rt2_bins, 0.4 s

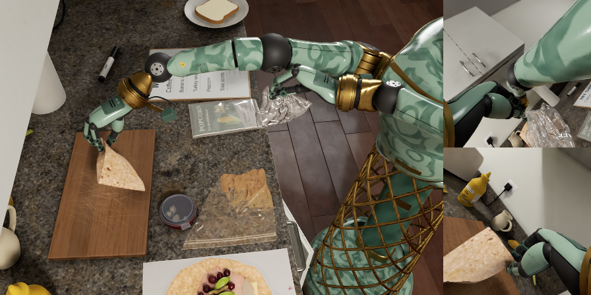R 559 -481 117, 30 -13 -95, 88 -35 33, 5, tips 9 25 105, 17 42 105, 3 43 106. L 295 -250 213, 33 -67 -67, -29 60 -74, 0, tips 12 -37 105, 18 -46 106, 3 -41 106. Camera 792 71 779, -45 -43 -78, -66 75 -2

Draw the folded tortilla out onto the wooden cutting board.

0 131 117 94 129 124 114 255 128 128 128 128 128 128 128 128 128 146 126 98 128 128 128 255 128 128 128 128 128 128 128 128 128
